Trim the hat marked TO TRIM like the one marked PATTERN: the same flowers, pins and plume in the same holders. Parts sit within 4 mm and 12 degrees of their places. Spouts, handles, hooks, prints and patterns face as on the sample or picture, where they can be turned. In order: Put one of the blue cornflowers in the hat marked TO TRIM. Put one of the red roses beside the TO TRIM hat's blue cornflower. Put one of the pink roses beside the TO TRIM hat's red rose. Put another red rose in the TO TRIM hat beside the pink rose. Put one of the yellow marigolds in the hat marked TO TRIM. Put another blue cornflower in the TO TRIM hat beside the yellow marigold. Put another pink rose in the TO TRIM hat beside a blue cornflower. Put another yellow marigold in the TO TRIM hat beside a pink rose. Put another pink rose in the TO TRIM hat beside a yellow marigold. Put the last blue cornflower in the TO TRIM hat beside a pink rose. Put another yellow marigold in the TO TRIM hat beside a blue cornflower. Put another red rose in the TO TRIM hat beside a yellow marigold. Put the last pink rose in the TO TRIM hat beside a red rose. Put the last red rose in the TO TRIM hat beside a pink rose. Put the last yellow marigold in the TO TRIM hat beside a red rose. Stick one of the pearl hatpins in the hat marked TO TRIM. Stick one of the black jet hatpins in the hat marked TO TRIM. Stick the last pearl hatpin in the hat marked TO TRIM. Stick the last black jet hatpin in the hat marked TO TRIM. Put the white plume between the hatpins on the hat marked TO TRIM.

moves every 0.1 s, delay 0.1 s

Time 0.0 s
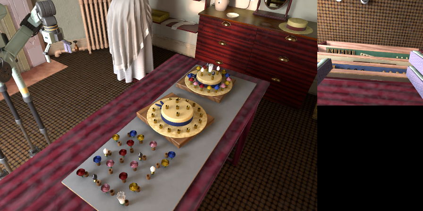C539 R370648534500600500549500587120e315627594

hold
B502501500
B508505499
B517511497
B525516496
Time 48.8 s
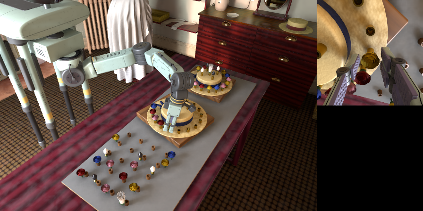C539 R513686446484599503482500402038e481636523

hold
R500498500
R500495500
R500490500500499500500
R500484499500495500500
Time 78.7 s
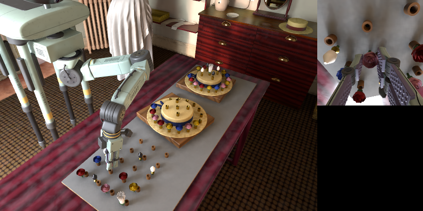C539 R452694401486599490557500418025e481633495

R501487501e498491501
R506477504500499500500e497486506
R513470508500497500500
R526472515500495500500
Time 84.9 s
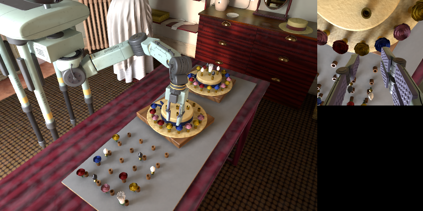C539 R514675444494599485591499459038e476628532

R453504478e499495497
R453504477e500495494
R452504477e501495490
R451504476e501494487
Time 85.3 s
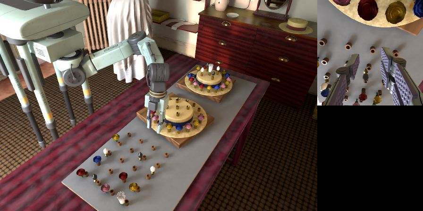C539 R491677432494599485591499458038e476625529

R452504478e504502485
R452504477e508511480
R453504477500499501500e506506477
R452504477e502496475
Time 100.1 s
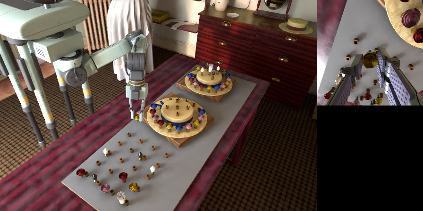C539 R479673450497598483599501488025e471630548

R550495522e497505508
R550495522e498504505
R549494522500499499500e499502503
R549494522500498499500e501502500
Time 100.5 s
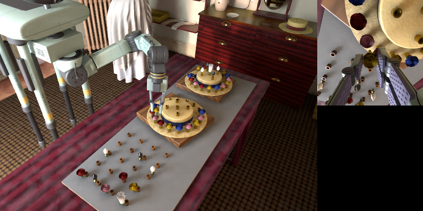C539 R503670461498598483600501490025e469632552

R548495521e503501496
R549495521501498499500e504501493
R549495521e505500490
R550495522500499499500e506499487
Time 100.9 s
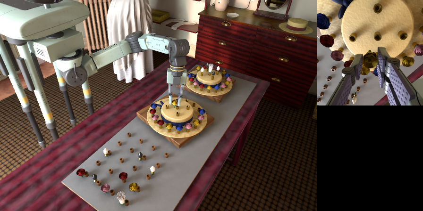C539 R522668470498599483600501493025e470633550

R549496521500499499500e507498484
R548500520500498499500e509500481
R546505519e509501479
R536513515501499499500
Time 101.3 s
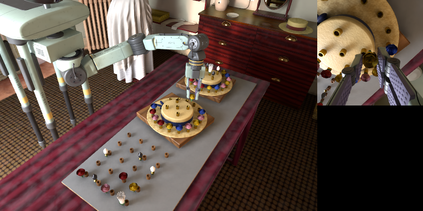C539 R545667481498598482600501494025e475633541

R525518510501498499500
R513516504
R505512501
R501506499500500499500
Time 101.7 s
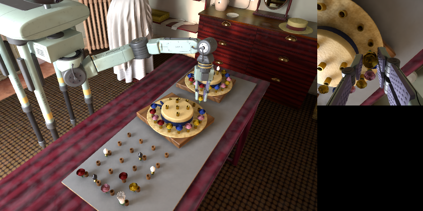C539 R552673484499599483600501496025e477636537

hold
hold
R499506500500500499500
R499513500499500499500
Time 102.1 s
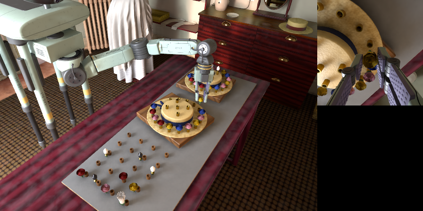C539 R552675484500599483600499496025e477637539

R500515500
R501513500
R500510499
R500509500
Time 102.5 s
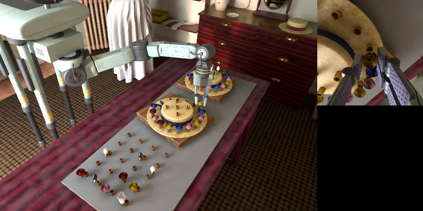C539 R552681484500598482600499496025e477640540

R500507500
R500506500
R500506500
R500505500e499500502
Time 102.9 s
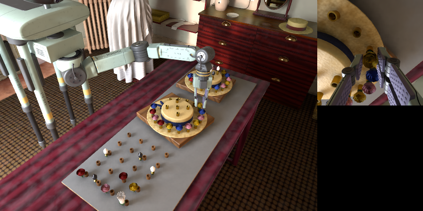C539 R552684484500598482600499496025e477642541

R500504500e499499502
R500502500
hold
hold
R500501500500500500514
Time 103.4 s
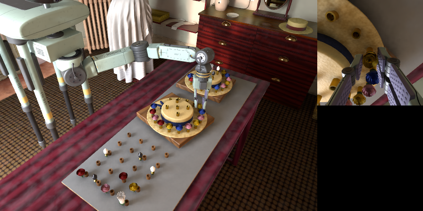C539 R552685484500598482600499496025e476642542

hold
hold
hold
hold
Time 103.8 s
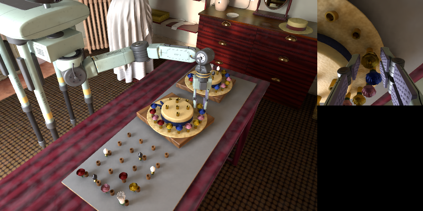C539 R552685484500598482600499496039e476642542

hold
R500497500
R500492500
R499482499
R497472497
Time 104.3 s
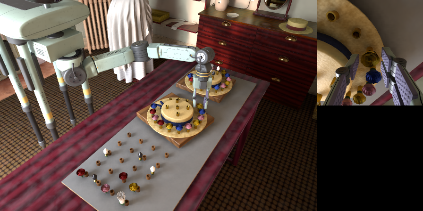C539 R552684484500598482600499496039e476642541

R490470489500499500500e498483496
R478476476500498500500e497484499
R470485466e497491501
R466494462500499500500e499496500
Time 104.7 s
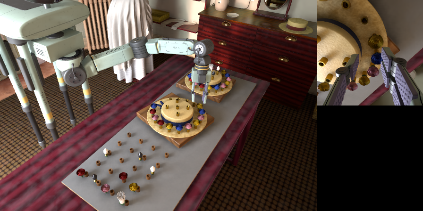C539 R545671476501598482600499498039e475635540

R467501463500498500500e500499499
R466504462500498501500e501499496
R465504461500498501500e503498491
R466505462e503498490
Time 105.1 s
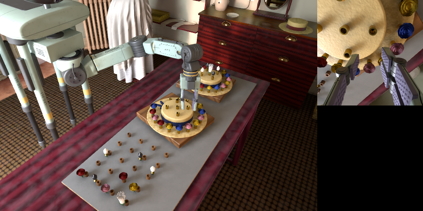C539 R531672460502598483600499500039e476634538

R466505462500499501500e504499487
R467504463500498501500e504498485
R466504462e504498484
R467505463499498500500e505497480
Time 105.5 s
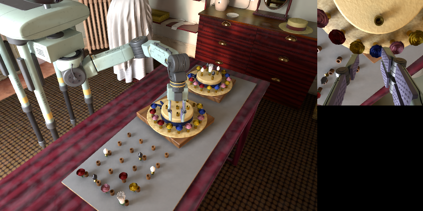C539 R518673445501599483600499503039e477633534

R466505462e504497480
R465504462500499501500e504497476
R467504463500498501500e504496473
R466504462e503496471
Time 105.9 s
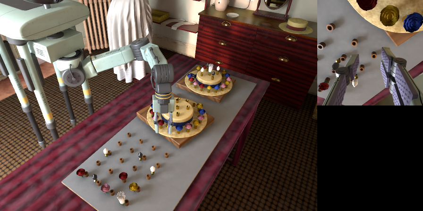C539 R501676426501599483600499505039e480631521

R467504463500499500500e502497470
R466504463500498500500e501497468
R466504462e500497466
R466505462499499500500e498497465
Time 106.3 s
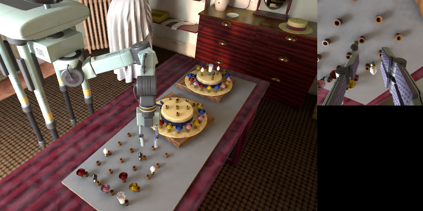C539 R487677409502599484600499508039e480629507

R466506462499498501500e497498464
R468506464500498501500e495499464
R472507468500499500500e495501468
R476509473500499500500e495502473
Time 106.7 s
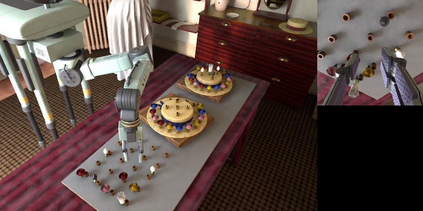C539 R474680395502599483599500511039e479628495

R483509482499498500500
R490509490
R496506496
hold
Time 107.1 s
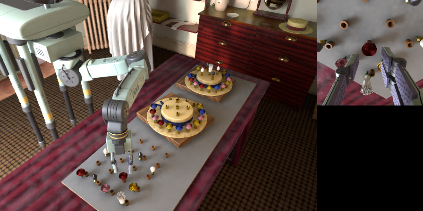C539 R467684386502599483599500513039e478630485

hold
hold
R501506500
R501513500
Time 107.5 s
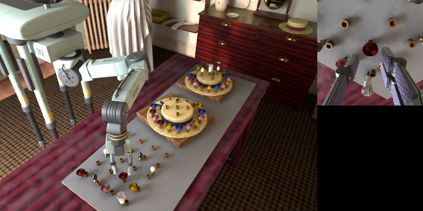C539 R466684386502598483599500512039e478630486

R500517500
R500516500
R500513500
R500510500
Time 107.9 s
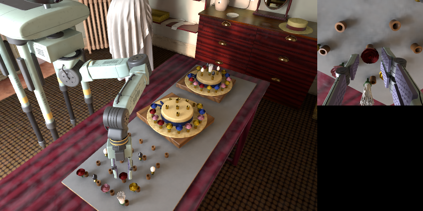C539 R467692386502599483599500512039e479634486

R500507500
R500504500e499497499
Re499497499
R500500500
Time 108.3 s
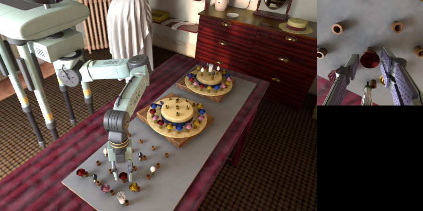C539 R467694386502599483599500512039e479634486

R500500500500500500483
hold
hold
hold
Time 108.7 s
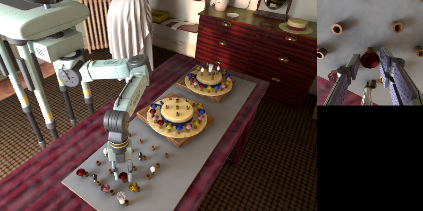C539 R467694386502599483599500512032e479634486

hold
hold
hold
hold
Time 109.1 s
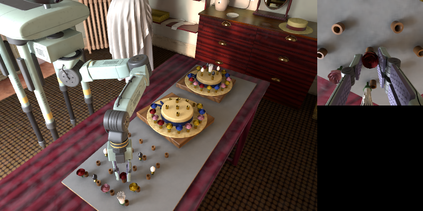C539 R467694386502599483599500512026e479634486

hold
R500495500500500500495
R500487501
R503475504
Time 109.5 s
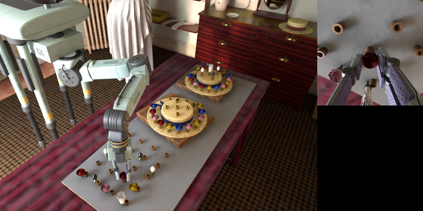C539 R467691386502599483599500512025e479633486

R507467509500499500500e498484509
R517468521500498500500e500483521
R526474532500498500500e503488533
R531482540501498501500e504494539
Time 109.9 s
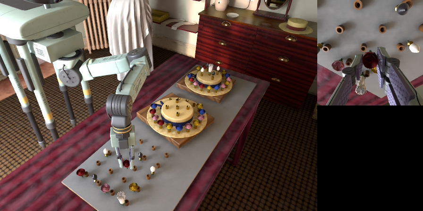C539 R473678395503598483599500515024e479627495

R532488542501498501500e503497541
R532493542500498500500e502501540
R532494542500498500500e501503540
R533494543501498500500e499502538
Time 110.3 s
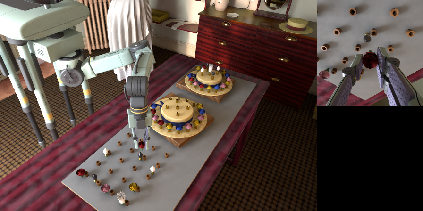C539 R487674413503598483598500518024e480627513

R533494543501498500500e497501536
R533494543501497500500e495502535
R532494542e494502532
R533494542500498500500e493502531
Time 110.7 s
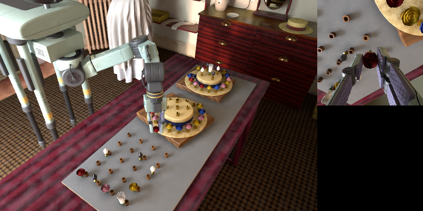C539 R501671432503599483598500521024e477628529

R533494542500497500500e493503528
R533494543e493504526
R533493542501498499500e493502522
R532493542501498499500e492501521
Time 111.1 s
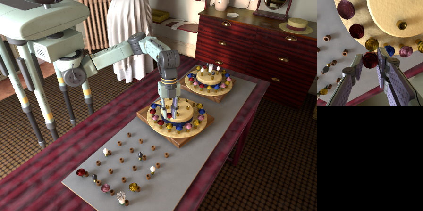C539 R515668451504599483597500524024e474630540

R533494543500498500500e493501518
R532494542500498500500e494502515
R533494543501497500500e494502513
R532495542501497500500e495499509
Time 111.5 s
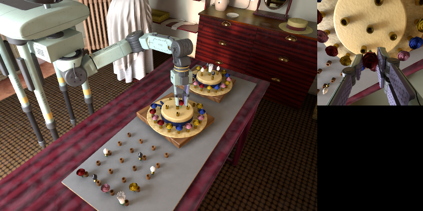C539 R529666470504599484596501527024e471631547

R533497542e496500507
R532502541500498499500e498505507
R530509538500497499500e499507506
R522517528
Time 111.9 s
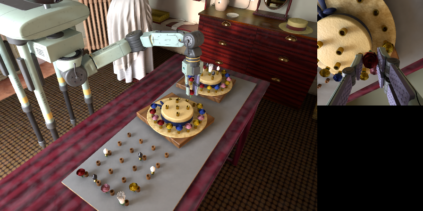C539 R543667488505598483595501531024e470632550

R514522518501498499500
R507520508
R502513503500499500500
R500506501
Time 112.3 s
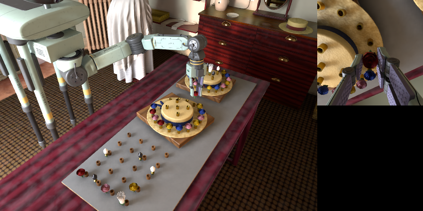C539 R546674493505599484595500532024e470637552

hold
hold
R500506499
R500513499
